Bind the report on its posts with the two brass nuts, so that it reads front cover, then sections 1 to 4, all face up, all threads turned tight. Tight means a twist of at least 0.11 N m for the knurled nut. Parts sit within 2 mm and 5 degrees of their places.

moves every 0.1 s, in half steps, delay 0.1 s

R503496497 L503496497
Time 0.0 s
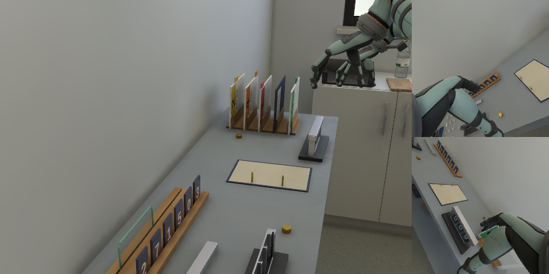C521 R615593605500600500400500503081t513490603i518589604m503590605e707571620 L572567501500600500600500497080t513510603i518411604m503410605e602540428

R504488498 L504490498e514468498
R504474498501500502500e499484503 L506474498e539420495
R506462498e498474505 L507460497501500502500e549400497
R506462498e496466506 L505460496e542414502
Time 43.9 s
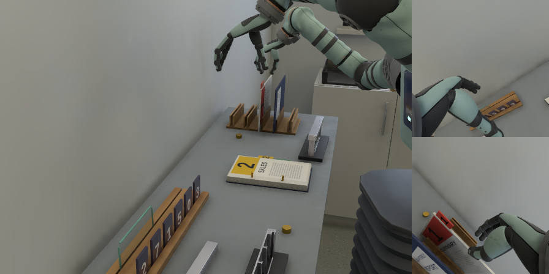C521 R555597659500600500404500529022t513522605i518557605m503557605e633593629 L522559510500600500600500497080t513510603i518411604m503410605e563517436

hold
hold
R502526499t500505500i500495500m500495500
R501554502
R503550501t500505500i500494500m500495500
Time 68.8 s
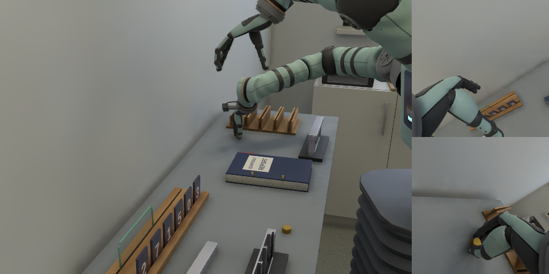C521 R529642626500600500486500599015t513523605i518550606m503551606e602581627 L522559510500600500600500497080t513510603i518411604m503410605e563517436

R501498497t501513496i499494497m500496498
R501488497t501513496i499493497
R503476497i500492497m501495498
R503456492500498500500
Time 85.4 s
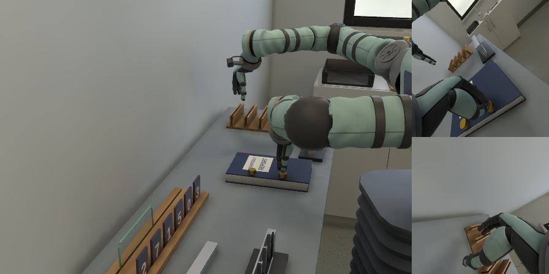C521 R529607622500600500477500597055t512505605i518573606m503573606e604563628 L553631535500600499510499400000t513463601i517456603m503454603e548568442

L500496500503398501500t500509503i501495502m500496502
L500496500503396501500
L501496502501396502500i500495502
L500498500499396503500m500498501
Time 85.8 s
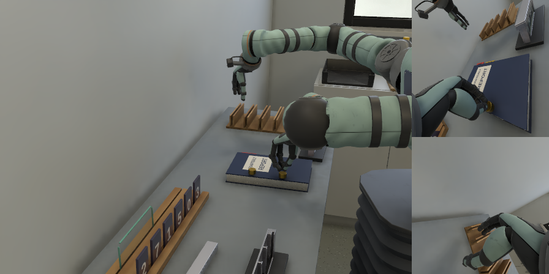C521 R529607621500600500477500597055t512505605i518573606m503573606e604563628 L553631535501600501577499436003t513468603i518452605m503452604e549569453

L500502500498398501500e524472594
L501506497498432501500t500500501i500501500
L501512497i500501500
L500512496498516501500
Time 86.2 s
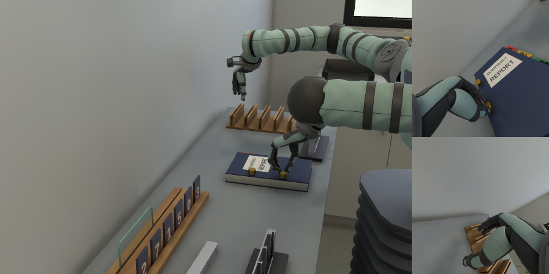C521 R529607622500600500477500597055t512505605i518573606m503573606e604563628 L552632536500600501600500490007t513471604i518451606m503451604e552565466

L505512496498548501500
L503514497500578500500m500499502
L503514497499600498500i500500499
L502514495497608499500m500498502
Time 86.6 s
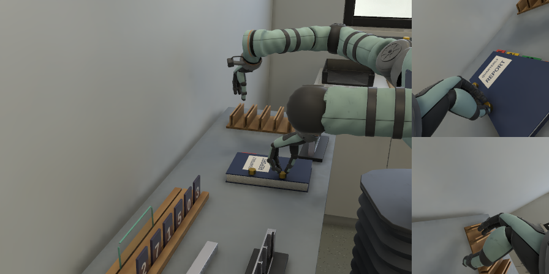C521 R529607621500600500477500597055t512505605i518573606m503573606e604563628 L553632536500600501586501449006t513470605i518451606m503452604e549570452

L502514495497610499500
L502516495500604500500m500498503
L501516493500594500500t499501500m500497503
L500514494500588500500
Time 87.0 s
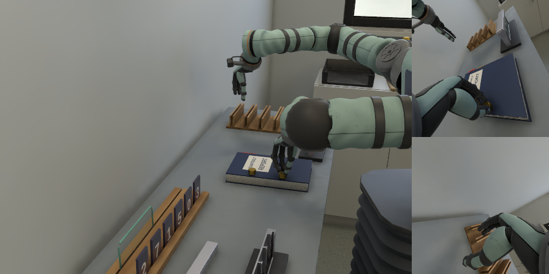C521 R529607621500600500477500597055t512505605i518573606m503573606e604563628 L553632536500600500523500403006t513470605i518451605m503452604e548568442

L498514496500588500500m501497504e503552501
L498514496500588500500e507582512
L498514494499596498500m500495504
L498514494499606498500
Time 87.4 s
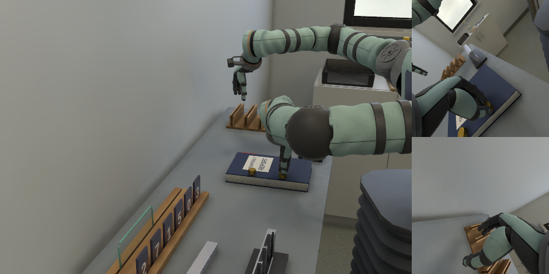C521 R529607621500600500477500597055t512505605i518573606m503573606e604564628 L553632535499600500457499410006t514471604i518451605m504453604e549578446

L498514494500610500500t498500500m500494504
L498514496500608500500
L498504496500574500500m500493505
L498492496500530500500m499492505
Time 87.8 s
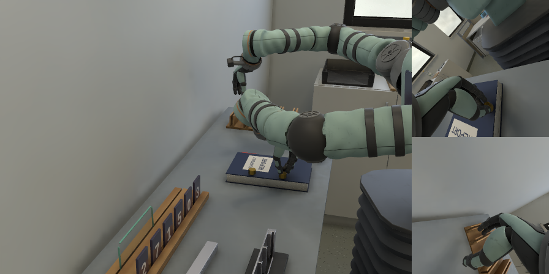C521 R529607621500600500477500597055t512505605i518573606m503573606e604564628 L553632535500600500406500466006t513471604i518451605m504453604e553580463

L499490498
Lt501500500
Lt501500500
Lm500503498
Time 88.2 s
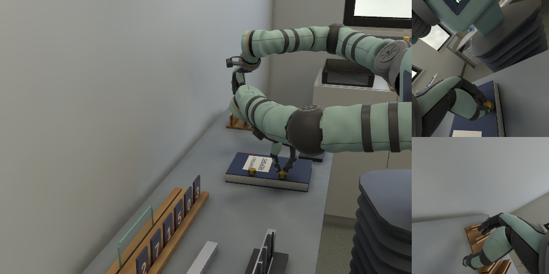C521 R529607621500600500477500597055t512505605i518573606m503573606e604563628 L552631535500600500404500472009t512471604i518451605m503446609e553579464

Lm500505497
Lm500504497
L503498497502484499500
L503496497500442500500e483500444
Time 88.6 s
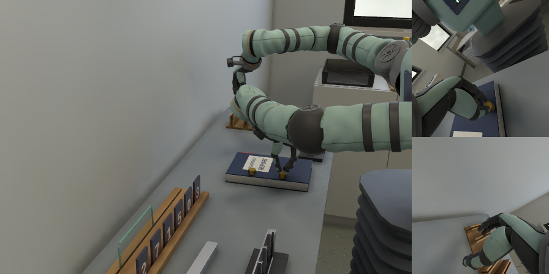C521 R529607622500600500477500597055t512505605i518573606m503573606e604563628 L552631535500600500404500471007t513471604i518451605m503450606e553580462

L503496497500408500500
L503496497502396499500
L503496497503396501500
L502496499501398502500
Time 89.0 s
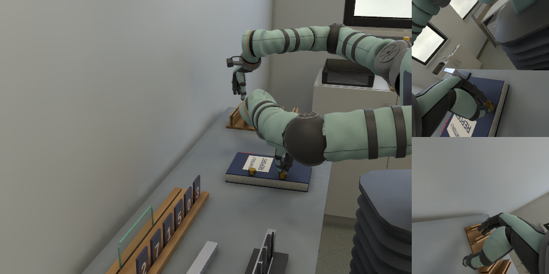C521 R529606621500600500477500597055t512505605i518573606m503573606e604563628 L552631535499600499444499417007t513471604i518451605m503450605e548576445

L503496501502404499500
L504496500502410499500e498450496
L506496498502412499500e501494502
L502496499502406499500
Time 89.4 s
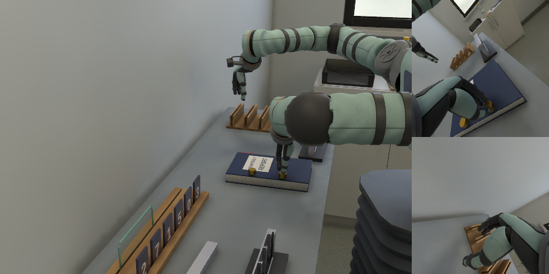C521 R529607622500600500477500597055t512505605i518573606m503573606e604563628 L553631535500600499513499401007t513471604i518451605m503450605e548566442

L500496500503398501500
L499496503501394502500
L499496503501392502500
L500498500501392502500
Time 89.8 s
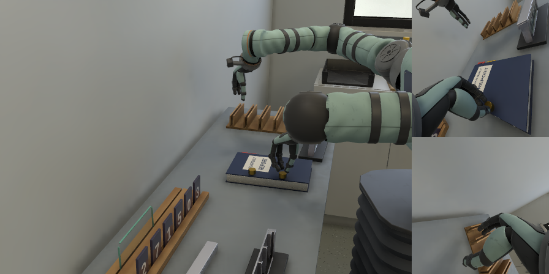C521 R529607621500600500477500597055t512505605i518573606m503573606e604563628 L553631536501600500579499439007t513471604i518451605m503450605e549567454

L502500499498396501500e527468597
L501506497498426501500
L501512497
L502512495498512501500
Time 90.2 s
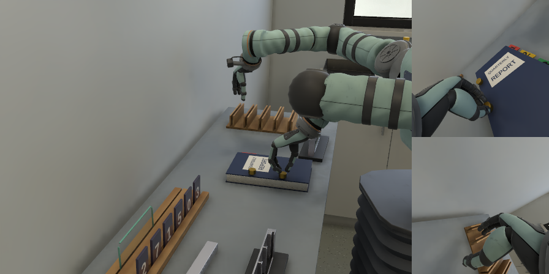C521 R529607622500600500477500597055t512505605i518573606m503573606e604563628 L552632536500600501600500497007t513471604i518451605m503451605e553562468

L505514496498544501500
L505514496499574498500t500497499
L503514497498600496500t500490497i500505498m501501500
L502514495497612499500t501483493i499510496m501504499e483528412
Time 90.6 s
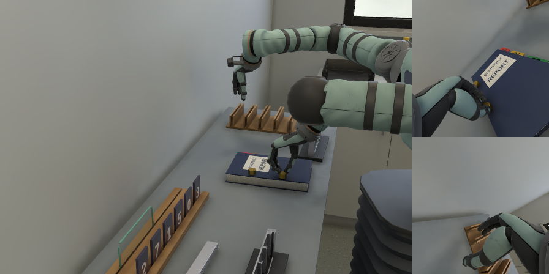C521 R529606621500600500477500597055t512505605i518573606m503573606e604564628 L553633536500600500590500457006t514469604i518451605m503451604e549568455

L502514495500614500500t502477489i499514494m501506498
L500514496500606500500t502478490
L498514494500596500500t503480491i500513495m500502499
L496514495498588501500t503483493i500511496m500499501
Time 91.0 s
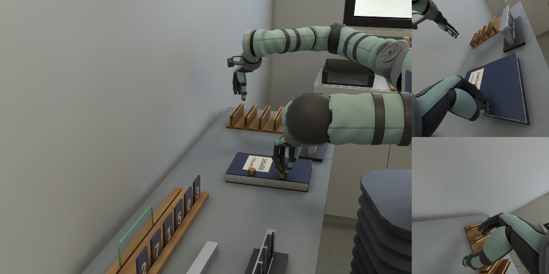C521 R530606621500600500477500597055t512505605i518573606m503573606e604564628 L554633535500600500529500404000t511467603i517451604m504457602e547565443

L495512498499584503500t504486495i500509497e501536497
L496512500501584502500t503490497i499506498m500497502e504580498
L495512498500590500500t502494498i499503499m499496501e508580520
L495514498500602500500t502496499i499501500m499496502e514566550
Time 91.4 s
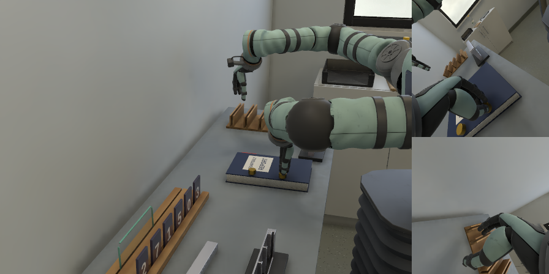C521 R529606621500600500477500597055t512505605i518573606m503573606e604564628 L553633535499600499466499406001t512467603i518452604m504456603e548575444

L496514500500612500500t502498500i499501500m500496502e520546578
L498514501502614499500t502497499e524524600
L498508501502592499500t501495498i499503499m500497501
L501496502500548500500
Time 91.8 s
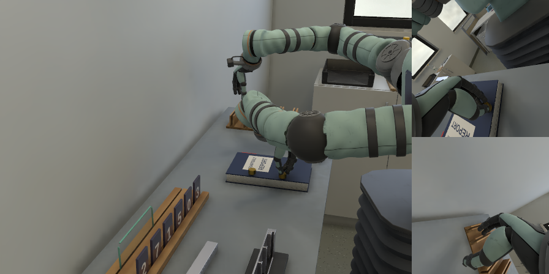C521 R529607621500600500477500597055t512505605i518573606m503573606e604564628 L552633534500600500408500461002t512468603i518452605m504454603e552579462

L503488501t501493498i500504499m500498501
Lt501489496i500507497m500501500
Lt501490496i500507497
Lt500508503i500497502m500498502
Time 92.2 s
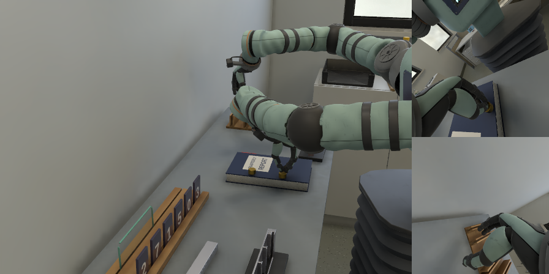C521 R529607622500600500477500597055t512505605i518573606m503573606e604563628 L552632535500600499404500473000t513462602i518455604m504453604e553578464

Lt500509503i500496502
L502496499502480499500m500498501
L503496501502438499500
L502496499500406500500
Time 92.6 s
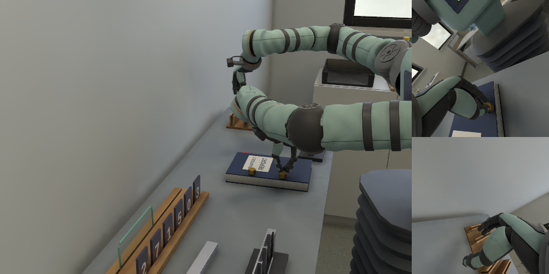C521 R529607622500600500477500597055t512505605i518573606m503573606e604563628 L552631535500600500408500460006t513470604i518451605m504451605e551579457

L503494497500396500500e481478419
L504496498501398502500
L503496501503400501500
L503496501502404499500
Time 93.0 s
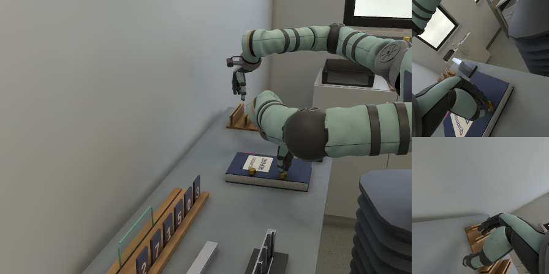C521 R529606621500600500477500597055t512505605i518573606m503573606e604563628 L552631535499600499463498407007t513470604i518451605m504451605e548569444

L506496498502412499500e499448498
L504498498502416499500e500498500
L502498499502410499500
L500496500503400501500
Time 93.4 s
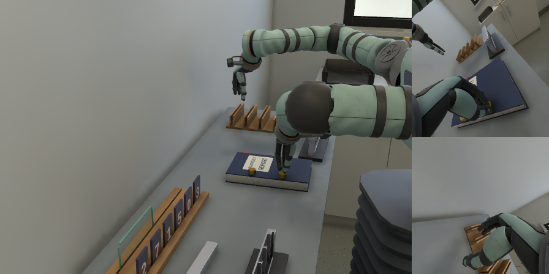C521 R529607622500600500477500597055t512505605i518573606m503573606e604563628 L553631535500600499530499405007t513470604i518451605m504451605e548564445

L498494501503396501500
L499494503501394502500
L501498502499394503500
L502502499498396501500e530470598
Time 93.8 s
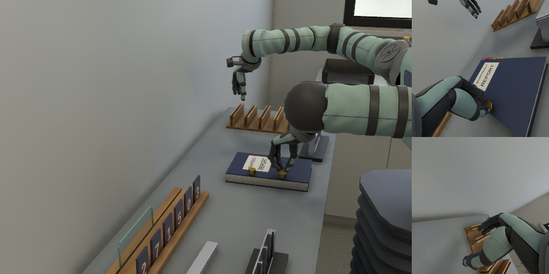C521 R529607621500600500477500597055t512505605i518573606m503573606e604563628 L553631536501600501589500454007t513470604i518451605m504451605e550563460

L501506497498426501500
L501512497499470503500
L500512496498512501500
L502512495499546498500
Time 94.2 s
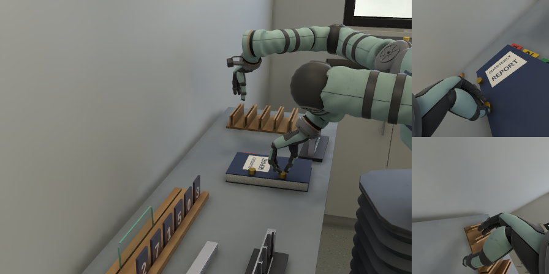C521 R529607622500600500477500597055t512505605i518573606m503573606e604563628 L552633536499600500600501493006t513470604i518451605m504452604e553560468

L503514497499574498500m500498502
L503514497497598499500
L504514494497610499500e481526413
L504514494500612500500m499497503e489508427
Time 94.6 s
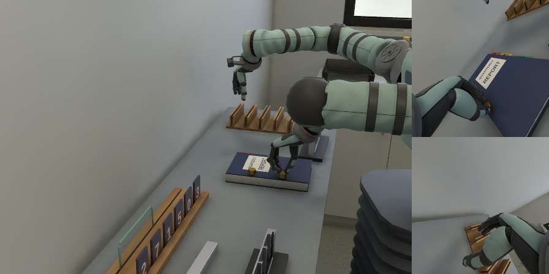C521 R529607621500600500477500597055t512505605i518573606m503573606e604564628 L553633536500600500578500437006t514470604i518450605m504452604e548565451

L502514495500604500500t498501501i500501500e494496450
L502514495500592500500m499496504
L500514494499582498500m500496504
L498514494500578500500e500532494
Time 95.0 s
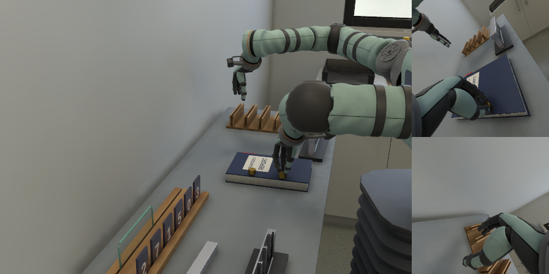C521 R529607621500600500477500597055t512505605i518573606m503573606e604564628 L553633536500600499514500401005t512470604i518451606m503452604e548560445

L497514497501576502500t499502500m500495504e500582489
L498514494500580500500
L498514494499594498500m500493505
L497516497499608498500m500493505
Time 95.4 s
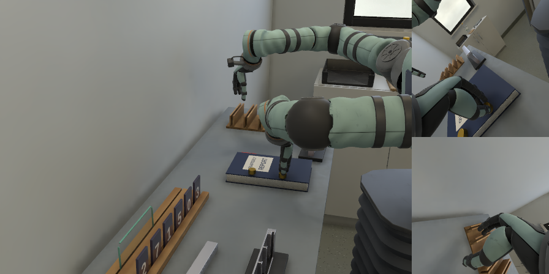C521 R530606621500600500477500597055t512505605i518573606m503573606e604564628 L553633535499600499455499411005t513470604i518451606m503453604e549575447

L497516497500612500500m500492505
L498512496500604500500
L498502496500566500500m500490505
L499492498
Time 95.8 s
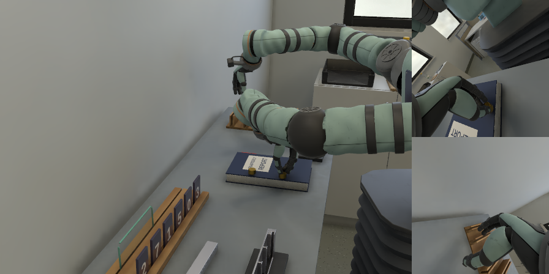C521 R529607622500600500477500597055t512505605i518573606m503573606e604564628 L553633535500600500405500468005t513471604i518451606m504454604e553579463

L501490497m499490505
L503494497502502499500t501500500
L504496498t501499500m500500499
Lm500506497
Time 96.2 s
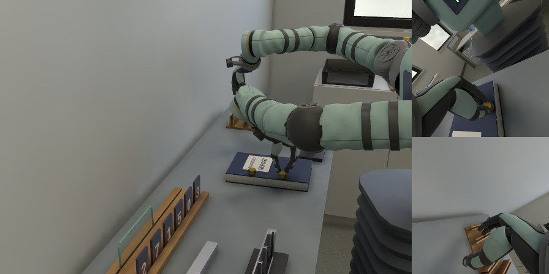C521 R529607621500600500477500597055t512505605i518573606m503573606e604563628 L552632535500600500404500473011t512471605i518451606m503444609e553578464

L502496499500492500500m500506496
L502496499500454500500e486496460
L504496498500414500500
L503496497501398502500
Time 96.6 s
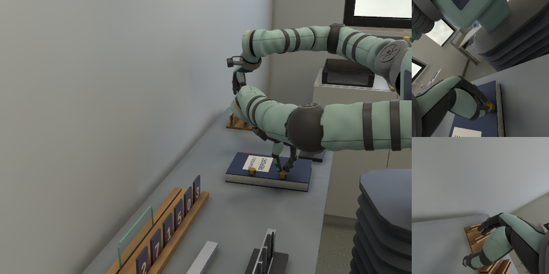C521 R529607622500600500477500597055t512505605i518573606m503573606e604563628 L552631536500600499413499450007t512470604i518451606m503450605e550577455

L503496497503396501500e485462428
L504496498502398499500
L503496501502400499500
L503496501502412499500e504400514
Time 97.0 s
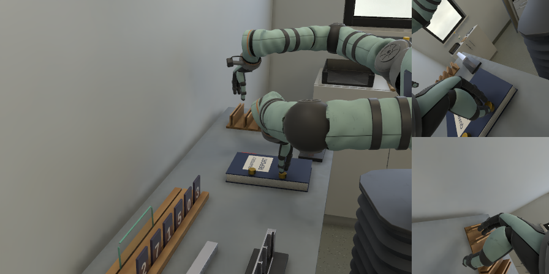C521 R529606621500600500477500597055t512505605i518573606m503573606e604563628 L552631535499600499475498403007t512470604i518451606m503450605e548563445

L506496498502424499500e503460512
L505498496502426499500e498524494
L499496498502412499500
L497496499503400501500
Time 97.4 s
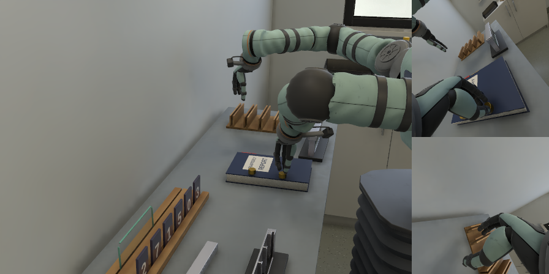C521 R529607622500600500477500597055t512505605i518573606m503573606e604563628 L553631535501600499535499406007t512470604i518451606m503450605e548560447

L501496502501394502500
L503496503501392502500
L501498502501392502500e527476597
L499502498498398501500
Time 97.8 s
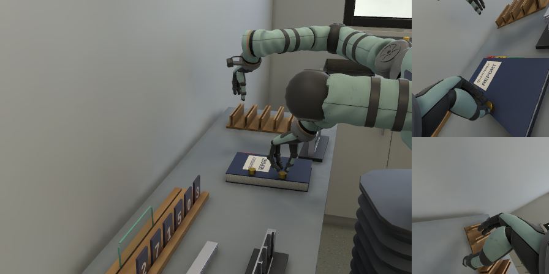C521 R529607622500600500477500597055t512505605i518573606m503573606e604563628 L553631536501600501592500461007t512470604i518451606m503450605e552558463

L501508497498434501500
L503512497498480501500
L502512495498520501500
L505512496500550500500
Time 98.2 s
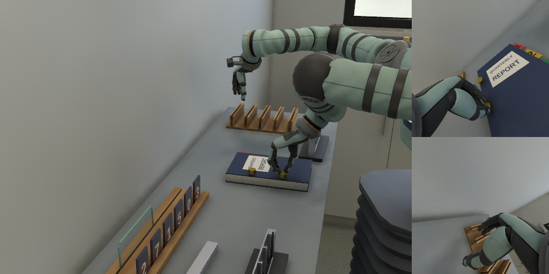C521 R529607622500600500477500597055t512505605i518573606m503573606e604563628 L552633536499600500600501495006t513470604i518451606m503451604e554557470

L505514496499580498500
L503514497497602497500t499501500m501500502e472536412
L502514495497612499500e479524413
L504514494499614498500i500499500e487510427
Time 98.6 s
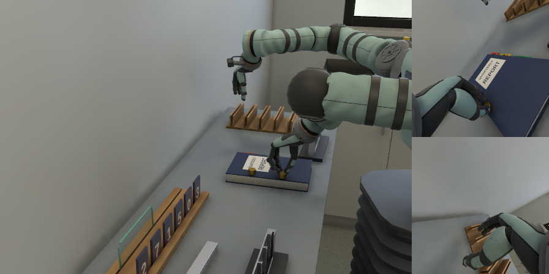C521 R529606621500600500477500597055t512505605i518573606m503573606e604563628 L552633536500600500577500436006t513470604i518451605m504452604e549561453

L504514494499600498500m500499503e494496455
L504514494500584500500m500498503e499480483
L504514494500576500500t498501501e502478504
L500514496500570500500e498526494
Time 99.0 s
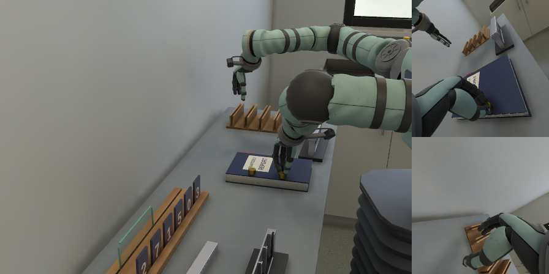C521 R529607621500600500477500597055t512505605i518573606m503573606e604564628 L553633536499600500515500401006t513470604i518450605m504452604e548556447

L498514496500568500500m500497504e493592479
L498514494499572498500e499608487
L498514494499584498500m499495504
L498516496499600498500t498500500
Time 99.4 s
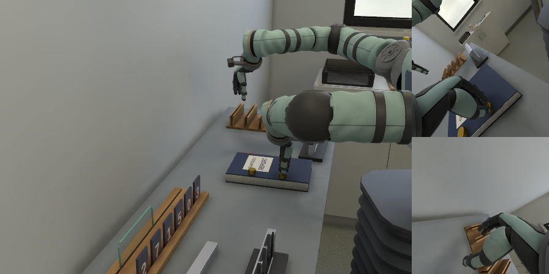C521 R530606621500600500477500597055t512505605i518573606m503573606e604564628 L553633536499600500461499408006t513470605i518450606m504453604e548573446

L498516496500612500500m499494504
L498516496500614500500
L497508499500584500500m500493505
L497496499500538500500m500492505
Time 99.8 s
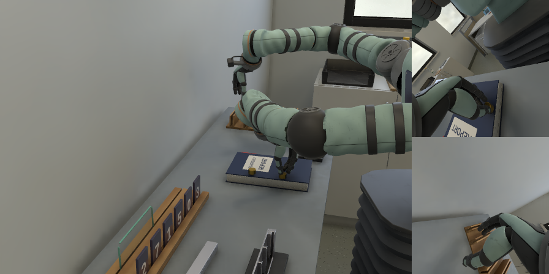C521 R529607621500600500477500597055t512505605i518573606m503573606e604564628 L553633535500600500407500464006t513471605i518450606m503454604e553579463

L499490498t498501499
Lt500500499m500492503
Lt501500500
Lm500501498
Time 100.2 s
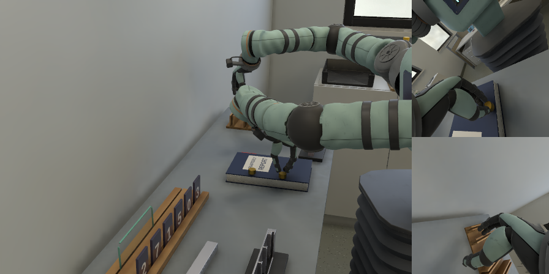C521 R529607621500600500477500597055t512505605i518573606m503573606e604563628 L552632535500600500404500473009t512471604i518450606m503446609e553578464

Lm500505497
Lm500505497
L502498499502490499500
L501496497500452500500e486494456
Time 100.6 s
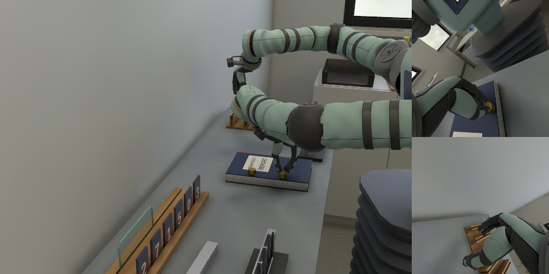C521 R529607622500600500477500597055t512505605i518573606m503573606e604563628 L553632536500600500404500471008t512471605i518450606m503450606e553578463

L503496497500414500500
L503496497502400499500
L503496497502398499500e484462431
L502496499500398500500
